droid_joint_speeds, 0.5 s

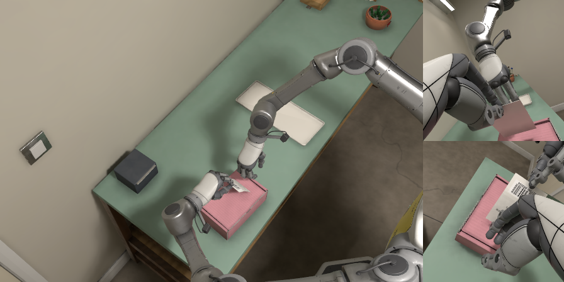R joints 105 29 -130 79 -19 34 119, 605 20 140, -12 -23 -96, 8 97 -25, 25, tips 15 30 134, 25 71 135, 6 71 136, -12 72 131. L joints 64 56 -91 73 7 64 70, 630 145 192, -18 -69 -70, -11 72 -68, 0, tips 17 -41 133, 19 -51 133, 7 -48 68, -12 -46 60. Torso joints 753. Base. Camera 228 713 1500, 35 -43 -83, -79 -61 -3

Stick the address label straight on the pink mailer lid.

[0.00, 0.00, 0.00, 0.00, 0.00, 0.00, 0.00, 0.76, 0.000, 0.000, 0.000, 0.000, 0.000, 0.000, 0.000, 0.000, 0.000, 0.000, 0.000, 0.000, -0.08, -0.02, -0.01, -0.06, -0.02, 0.01, -0.08, 1.00, 0.000, 0.000, 0.000, 0.000, 0.000, 0.000, 0.000, 0.000, 0.000, 0.000, 0.000, 0.000, 0.000, 0.000, 0.000, 0.000]
